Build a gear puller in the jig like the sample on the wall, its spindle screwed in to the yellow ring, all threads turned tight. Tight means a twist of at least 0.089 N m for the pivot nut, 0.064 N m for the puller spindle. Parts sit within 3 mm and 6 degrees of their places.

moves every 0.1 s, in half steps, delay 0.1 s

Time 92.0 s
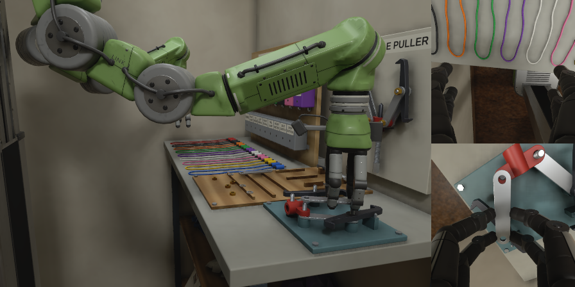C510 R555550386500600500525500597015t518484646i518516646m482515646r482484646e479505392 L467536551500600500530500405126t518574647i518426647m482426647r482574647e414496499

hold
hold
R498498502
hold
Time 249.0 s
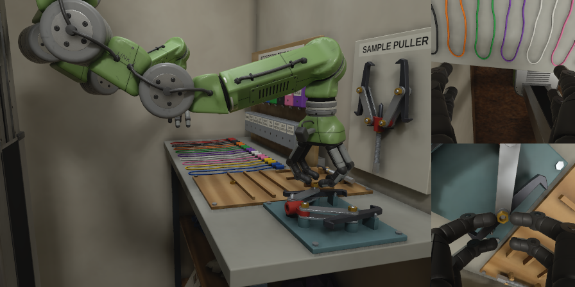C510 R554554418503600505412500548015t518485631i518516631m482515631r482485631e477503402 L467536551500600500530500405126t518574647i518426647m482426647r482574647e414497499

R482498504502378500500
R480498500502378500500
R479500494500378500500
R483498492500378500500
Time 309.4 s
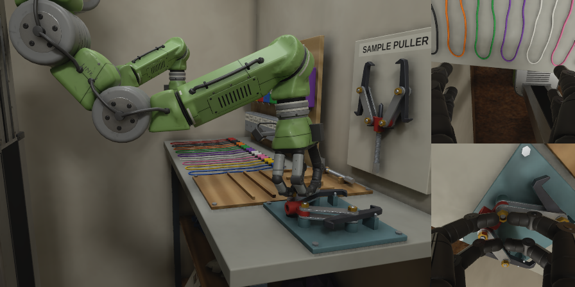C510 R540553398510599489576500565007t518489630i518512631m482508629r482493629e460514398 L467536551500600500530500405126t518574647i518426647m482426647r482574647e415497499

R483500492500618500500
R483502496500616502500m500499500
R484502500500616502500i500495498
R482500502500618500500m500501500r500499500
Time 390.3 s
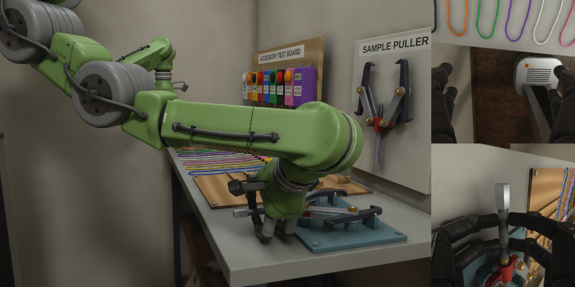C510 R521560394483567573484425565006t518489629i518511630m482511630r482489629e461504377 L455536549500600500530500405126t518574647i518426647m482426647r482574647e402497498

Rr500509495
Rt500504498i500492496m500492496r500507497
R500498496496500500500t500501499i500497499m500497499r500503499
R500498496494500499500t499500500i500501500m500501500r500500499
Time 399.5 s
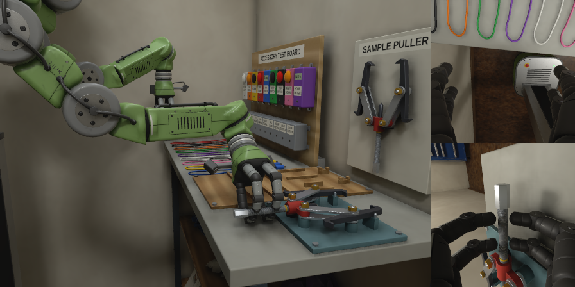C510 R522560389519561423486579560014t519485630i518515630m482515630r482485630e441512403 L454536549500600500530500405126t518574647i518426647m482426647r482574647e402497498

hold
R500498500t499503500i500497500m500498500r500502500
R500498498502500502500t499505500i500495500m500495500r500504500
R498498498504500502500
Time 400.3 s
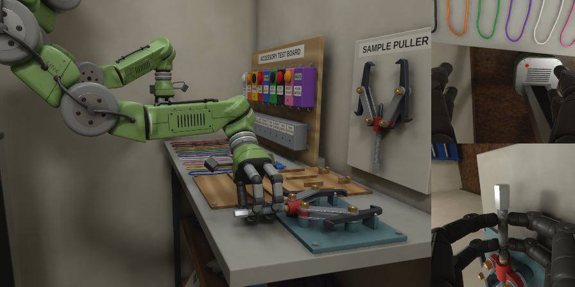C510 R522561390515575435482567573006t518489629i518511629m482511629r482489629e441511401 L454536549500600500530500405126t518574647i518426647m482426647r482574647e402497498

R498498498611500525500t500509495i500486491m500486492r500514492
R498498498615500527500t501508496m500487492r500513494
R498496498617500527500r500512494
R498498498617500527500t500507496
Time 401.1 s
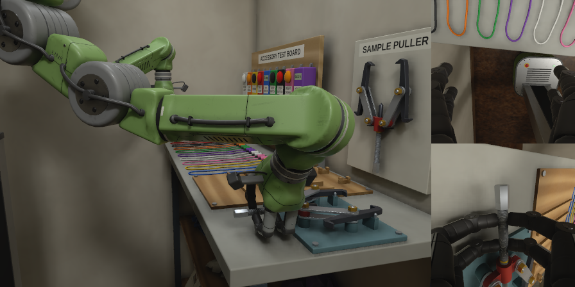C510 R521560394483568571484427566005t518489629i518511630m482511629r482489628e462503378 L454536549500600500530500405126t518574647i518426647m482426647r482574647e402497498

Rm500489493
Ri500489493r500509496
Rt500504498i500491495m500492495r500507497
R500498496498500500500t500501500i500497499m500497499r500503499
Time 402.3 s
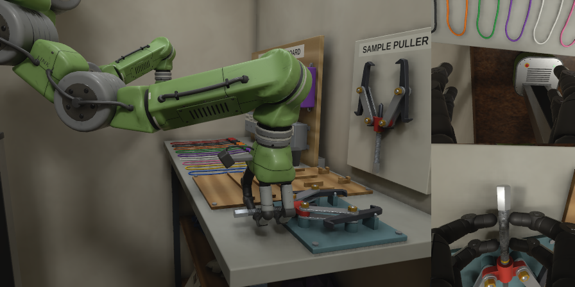C510 R522561391499600501477499597012t518486629i518514630m482515630r482486629e446509393 L454536549500600500530500405126t518574647i518426647m482426647r482574647e402497498

R498500500389500473500i500501500
R498502498389500473500t500499501r500499501
R500500500395498474500m500501500
R500496500432498483500m500501501
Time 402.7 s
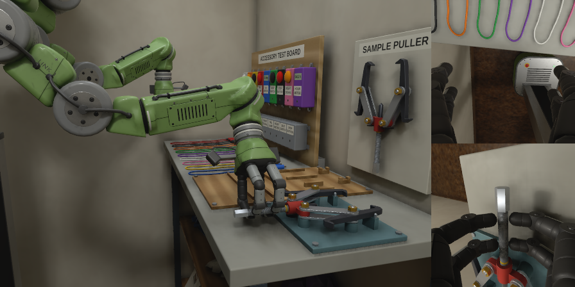C510 R522560389516571431484571569013t518485629i518515630m482515630r482486629e441512402 L454536549500600500530500405126t518574647i518426647m482426647r482574647e402497498

R500498500473498493500t500499501r500499501
Ri500500501
hold
hold
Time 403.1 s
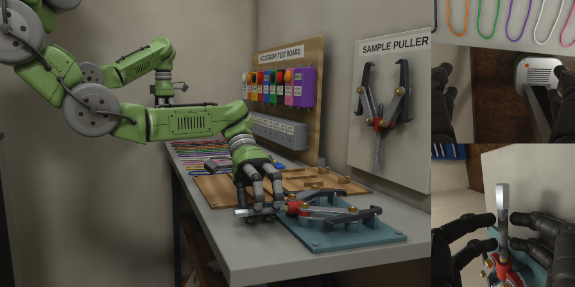C510 R522560389519561423486579560015t518485630i518515631m482516631r482485630e441512403 L454536549500600500530500405126t518574647i518426647m482426647r482574647e402497498

hold
Rt500505501i500495500m500495500r500504501
R498498500504500502500
R498498498508500501500t500502499i500497499m500497499r500502499
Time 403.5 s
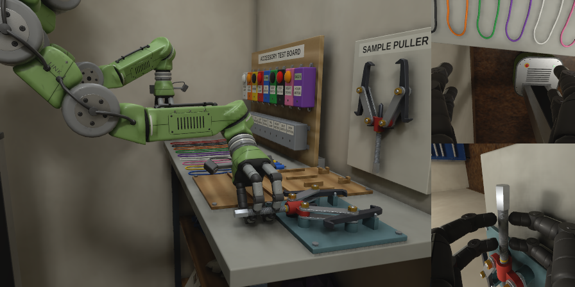C510 R522560390519562424485578561009t518488631i518513631m482513631r482487631e441512403 L454536549500600500530500405126t518574647i518426647m482426647r482574647e402497498

R498498498517500504500t500504496i500491495m500492495r500508495
R498500496552502513500t500508494i500486491m500486491r500513491
R498500496591502523500i500486491r500513492
R498498498611500527500i500488492m500489493
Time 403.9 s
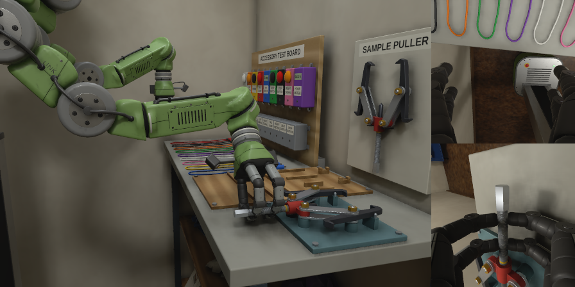C510 R522561390511586450480551584005t518489629i518511630m482511629r482489629e441511399 L454536549500600500530500405126t518574647i518426647m482426647r482574647e402497498

R498496500615500527500t500506497r500510495
R498496498617500527500i500489493m500490494
R498496498617500527500
R500496496617500527500t500505497i500490494m500491495r500509496
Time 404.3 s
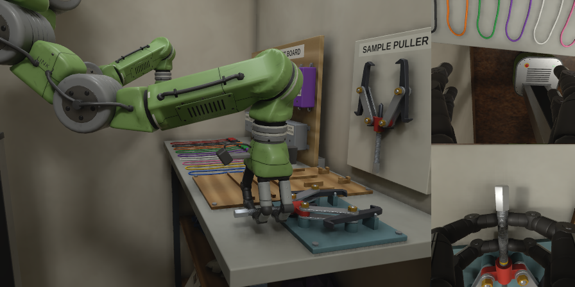C510 R522562393492595529477470593005t518489629i518511629m482511629r482489629e451507388 L454536549500600500530500405126t518574647i518426647m482426647r482574647e402497498

R500496496609502525500
R499494494572502515500
R499494494529502505500i500491495r500508496
Rm500491495
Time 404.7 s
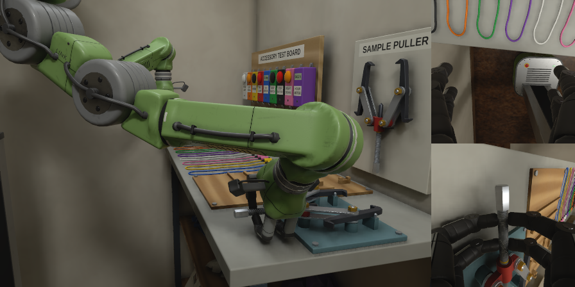C510 R521560394483566573484425565006t518489630i518511630m482511629r482489630e462504377 L455536549500600500530500405126t518574647i518426647m482426647r482574647e402497498

Rt501504497
Rt500503498i500493496m500494497r500506497
R500496496498500500500t500501499i500498499m500498499r500502499
R500496496494500499500t499500500i500501500m500501500r500500499
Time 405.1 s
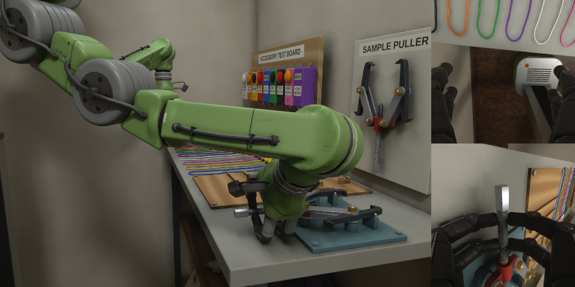C510 R521560394483567572484426565007t518488630i518511630m482512630r482488630e462504377 L454536549500600500530500405126t518574647i518426647m482426647r482574647e402497498

R500496496486500497500t500499500i500501500r500499500
R498498496471500495500t500498499i500501499m500501499r500499499
R496502500439498488500i500501499m500501499r500498499
R496502502408498479500i500501499m500501499r500498500
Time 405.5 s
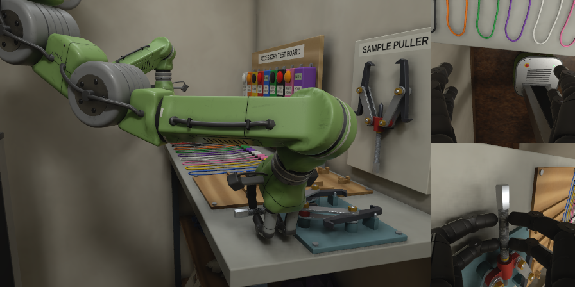C510 R522561393487582556481443580012t518486629i518514630m482514630r482487629e457505382 L455535549500600500530500405126t518574647i518426647m482426647r482574647e402497498

R496500502391500475500t500499500
R496500502389500475500
R498500500389500475500
R498500498389500473500
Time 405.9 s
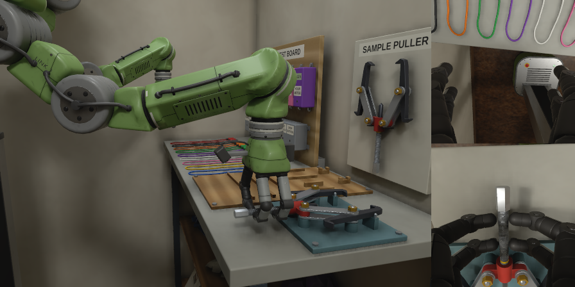C510 R522561391504598482477519596013t518485629i518515630m482515629r482486630e443510396 L454536549500600500530500405126t518574647i518426647m482426647r482574647e402497498

R498500498387500473500t500499501i500501501m500500501
R500500500395498474500m500501501r500499501
R500498502432498483500
R500498500473498493500
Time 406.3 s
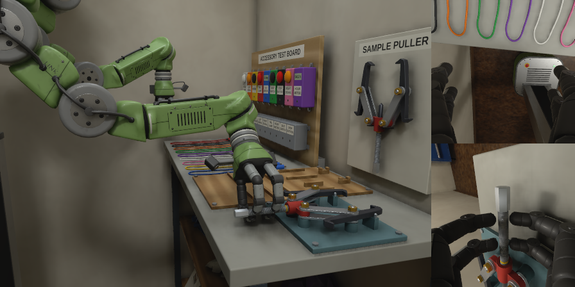C510 R522560390519563425485578561015t518485630i518515631m482515630r482485631e441512403 L455536549500600500530500405126t518574647i518426647m482426647r482574647e402497498

hold
hold
hold
Re506484503
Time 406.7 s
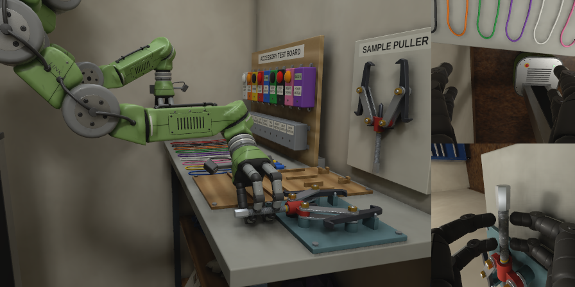C510 R522560389519561423486579560015t518484630i518515631m482515630r482485631e441513403 L454536549500600500530500405126t518574647i518426647m482426647r482574647e402497498

hold
hold
R498498500502500500500t501505500i500495500m500496500r500505500
R498498500504500502500
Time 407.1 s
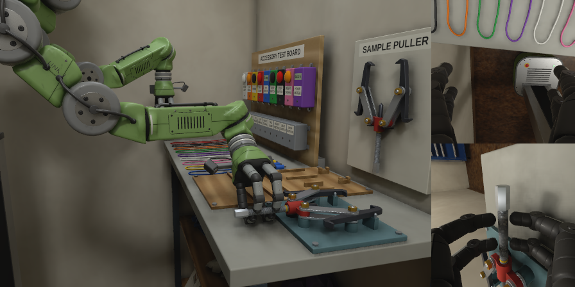C510 R522560389519562424486579560013t518486630i518515631m482515630r482486631e442512403 L454536549500600500530500405126t518574647i518426647m482426647r482574647e402497498

R498498498508500501500m500496500
R498500498517500504500t500502498i500494496m500495497r500505496
R498500496552502513500t500506495i500488492m500489493r500512492
R498502496591502523500t500509494i500484489m500485490r500516490
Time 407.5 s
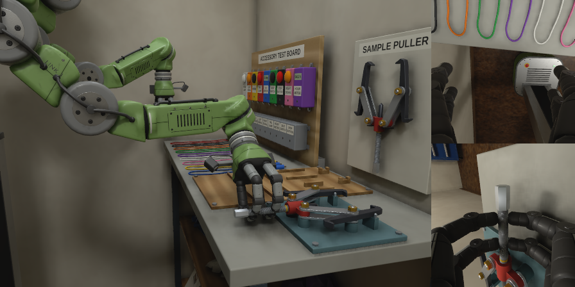C510 R522560390515575435483567572007t519489629i518511630m482511629r482489630e441511401 L454536549500600500530500405126t518574647i518426647m482426647r482574647e402497498

R498498498611500527500t500508495i500486491m500487492r500514491
R498496498615500527500i500487492m500488493r500513493
R498496498615500527500i500487493m500488494r500512494
R498496498617500527500t500506497i500488493m500489494
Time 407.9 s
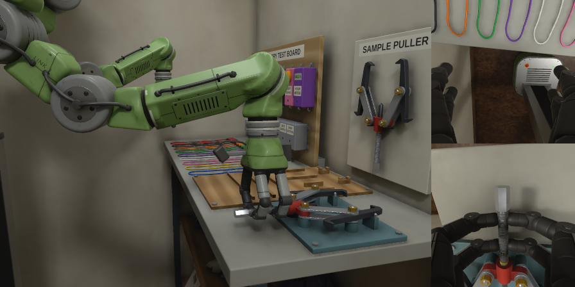C510 R522562392497600509477491597005t519489629i518511629m482511629r482490629e447508392 L454536549500600500530500405126t518574647i518426647m482426647r482574647e402497498

R500496498617500527500r500511494
R500496496609502525500
R500494496570502515500t499505497i500489494m500490495r500510495
R500494496529502505500
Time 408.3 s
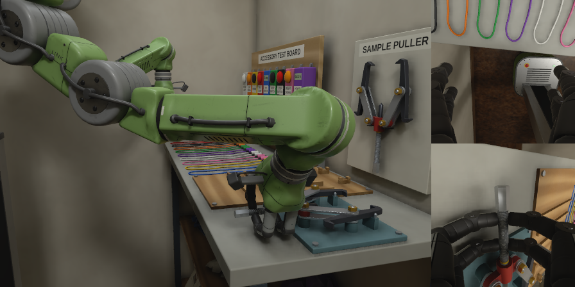C510 R521560394483568571484427566006t519489629i518511630m482512629r482490629e462503378 L454536549500600500530500405126t518574647i518426647m482426647r482574647e402497498

Rt500505497m500490494r500509495
Ri500490493r500509495
Rt500503498i500492495m500493496r500507496
R500496496496500500500t500501500i500497499m500498499r500503499
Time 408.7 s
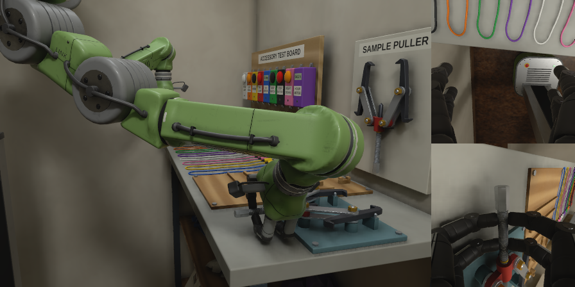C510 R521560394483566573484425565006t518489629i518511630m482511630r482489630e462503377 L454536549500600500530500405126t518574647i518426647m482426647r482574647e402497498

R500496496492500499500t499500500i500501500m500501500r500500499
R498498496484500498500t500499500i500501500m500501500r500499500
R498498498471498495500t500498499i500501499m500501499r500499499
R496502502441498488500t500498499i500501499m500501499r500498500
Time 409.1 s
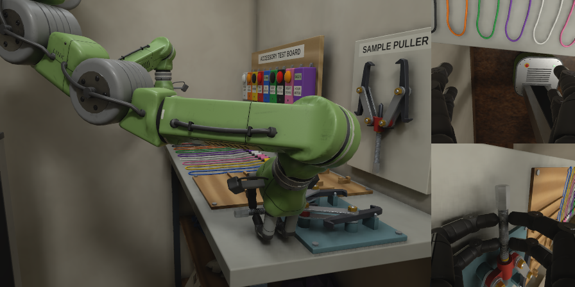C510 R522560393485574565483433572010t518487630i518514631m482514630r482488630e459504379 L454536549500600500530500405126t518574647i518426647m482426647r482574647e402497498

R496502502408500479500
R496500502391500475500r500499500
R496498502389500475500
R498498500389500475500i500501500r500499500
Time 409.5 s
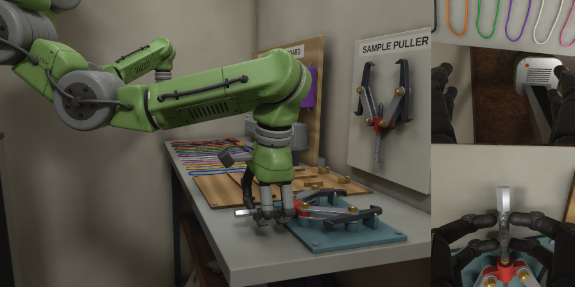C510 R522561391499600501477499597013t518486629i518515630m482515630r482486630e445508393 L454536549500600500530500405126t518574647i518426647m482426647r482574647e402497498

R500500498389500475500t500499501
R500502500389498473500m500501500
R498502500395498474500m500501501
R498498500432498483500
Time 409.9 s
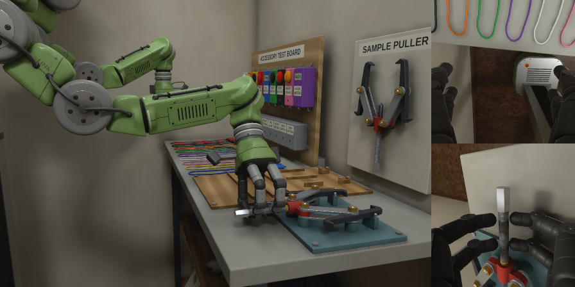C510 R522560389516571431483571569014t518485630i518516631m482515630r482485630e441511402 L454536549500600500530500405126t518574647i518426647m482426647r482574647e402497498

R500498500
R498498498496500498500t500500501r500499501
Re504490504
hold
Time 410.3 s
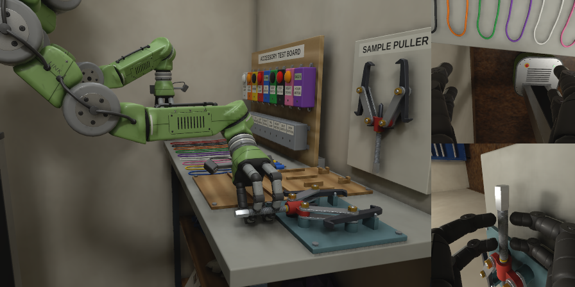C510 R522560390519561423486579560015t518485631i518516631m482516631r482485631e441512404 L454536549500600500530500405126t518574647i518426647m482426647r482574647e402497498

hold
R500500498502500502500t501503500i500497500m500497500r500503500
R500500498504500502500t501505500i500495500m500495500r500505500
R500498498508500501500t500504500i500495500m500495500
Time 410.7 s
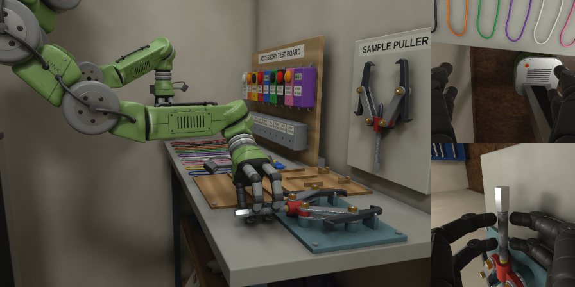C510 R522560389519562424485578561010t519488631i518513631m482513631r482487631e442511403 L454536549500600500530500405126t518574647i518426647m482426647r482574647e402497498

R498498498517500504500t500503497i500494496m500494496r500507496
R498500496552502513500t500508494i500487491m500487491r500514491
R498502496591502521500t500510492i500483488m500483488r500517488
R498498498611500525500t500509495i500486491m500486492r500514491
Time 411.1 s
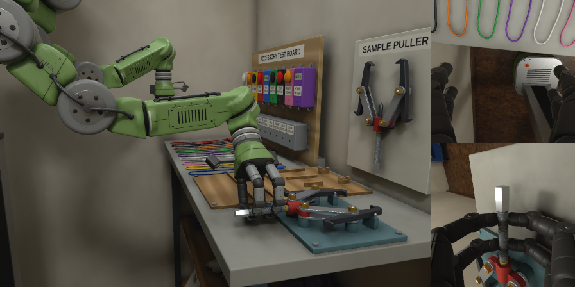C510 R522561390511586450480551584005t519490629i518511629m482511629r482490629e441510399 L455536549500600500530500405126t518574647i518426647m482426647r482574647e402497498

R498496500615500527500t500507496i500487493m500487493r500512493
R498496500617500527500m500488493r500511494
R498496500617500527500t500506497i500488494m500488494r500511495
R498496498617500527500m500489494r500510495
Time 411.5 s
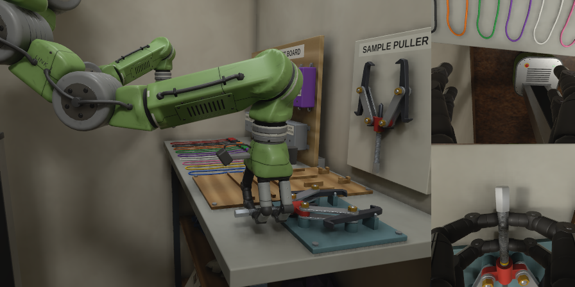C510 R522562392493595529478470593005t519490629i518511629m482511629r482490629e450507388 L454536549500600500530500405126t518574647i518426647m482426647r482574647e402497498

R500494496609500525500t500505497i500489493
R500494496572502515500i500489494m500490495r500509496
R500494496529502505500t500505498i500490494
Rt500504498m500490494r500508496
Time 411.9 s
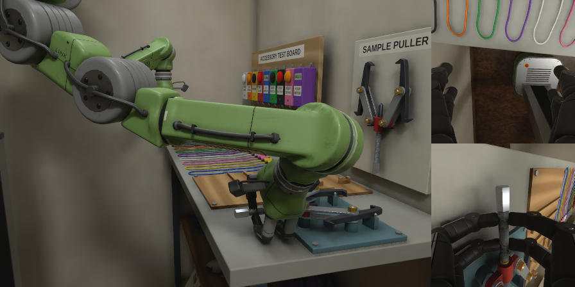C510 R521560394483566573484425565006t519490629i518512630m482512630r482490629e462503377 L455536549500600500530500405126t518574647i518426647m482426647r482574647e402497498

hold
Rt500503498i500493496m500493496r500506497
R500496496496500500500t500501499i500498499m500498499r500502499
R500496496494500499500t500499500i500501500m500501500r500500499
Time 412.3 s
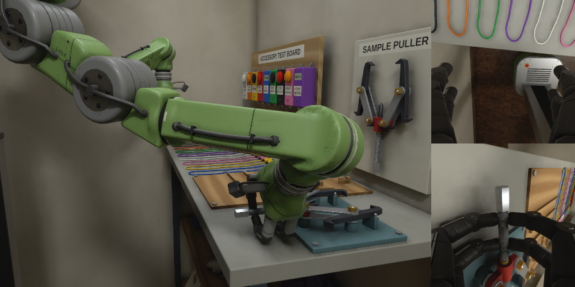C510 R521560394483567572484426565007t519489630i518512630m482512630r482489630e462503377 L454536549500600500530500405126t518574647i518426647m482426647r482574647e402497498

R498496496486500497500t500499500i500501500m500501500r500499500
R498498498471500495500t500499499i500501499m500501499r500499499
R496500500439498488500t500498499i500502499m500502499r500498499
R496502502408498481500t500498500r500498500
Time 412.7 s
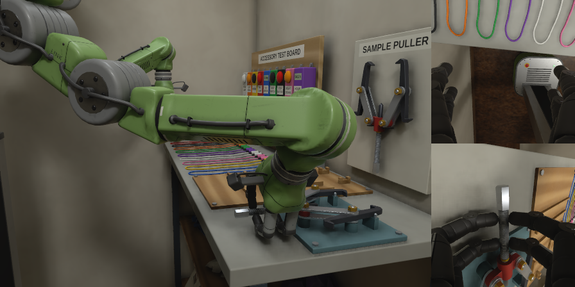C510 R522561393487582555481443580012t519487629i518515630m482515630r482487629e457505382 L455535549500600500530500405126t518574647i518426647m482426647r482574647e402497498

R496500502391500475500
R496498502389500473500
R498498500389500473500r500499500
R500500500389500475500
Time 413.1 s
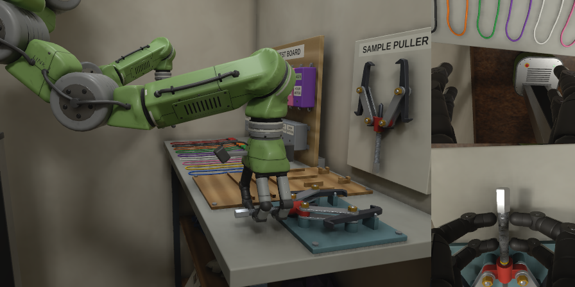C510 R522561391504598481477519595014t519486629i518515630m482515630r482486630e443509396 L454536549500600500530500405126t518574647i518426647m482426647r482574647e402497498

R500502500389500475500t500499501r500499501
R500500500395498474500
R500498500432498483500
R498498500
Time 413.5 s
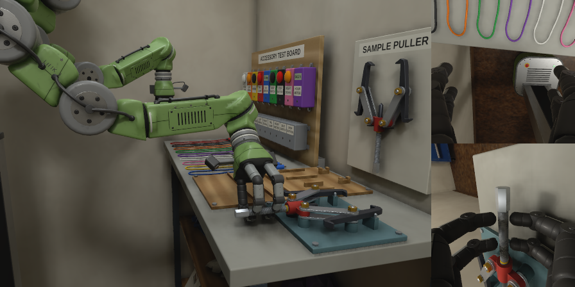C510 R522560390518563424485578561014t519485630i518515630m482515630r482485631e442512403 L455536549500600500530500405126t518574647i518426647m482426647r482574647e402497498

R498498498496500498500
Ri500500501
Rt500503501i500498501m500498501r500503500
R498500498502500502500t500505500i500495500m500496500r500505499
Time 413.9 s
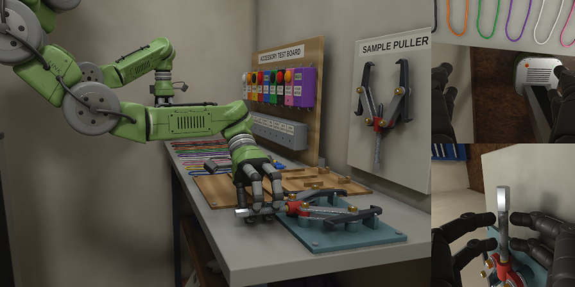C510 R522560389519561423486579560014t519485631i518515631m482515630r482485631e442512404 L454536549500600500530500405126t518574647i518426647m482426647r482574647e402497498

R500500498504500502500m500495500r500504500
R500500498508500501500t500501498i500497498m500497498r500503498
R498500498517500504500t500505496i500491494m500491494r500509494
R498500496554502513500t500509494i500485491m500486491r500515491
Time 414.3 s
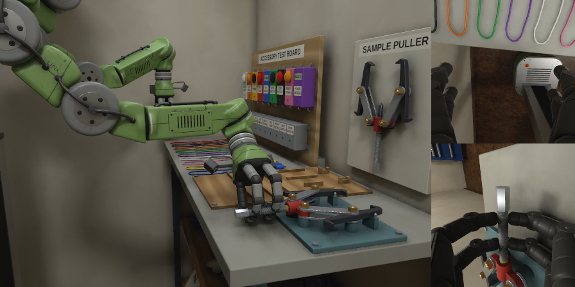C510 R522560389518566427484575564007t519488630i518512630m482512630r482488630e441511403 L454536549500600500530500405126t518574647i518426647m482426647r482574647e402497498

R498500498591502523500i500485491m500486492r500515491
R498498498611500527500
R498496500615500527500i500487493m500488494r500513493
R498496500617500527500i500488493
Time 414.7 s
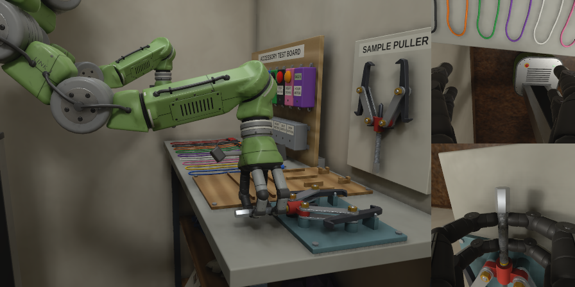C510 R522561391502599488477512597005t519489629i518511629m482511629r482490629e444509395 L454536549500600500530500405126t518574647i518426647m482426647r482574647e402497498

R500496498617500527500t499507496m500489494r500512494
R500498498615500527500t499506496i500489493r500511494
R500496498609502525500t500506497i500489494m500490495r500510495
R500494496572502515500t500505497i500490494
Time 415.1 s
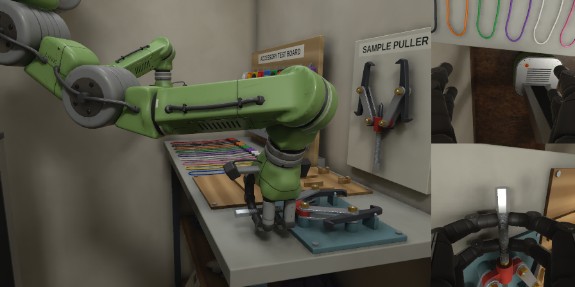C510 R521561394484576563482435574005t518489629i518511630m482511629r482490629e459504380 L454536549500600500530500405126t518574647i518426647m482426647r482574647e402497498

Re530476473
Rt500505497i500490494m500490494r500509495
Rm500491494
Rt500503498i500493496m500493496r500507497
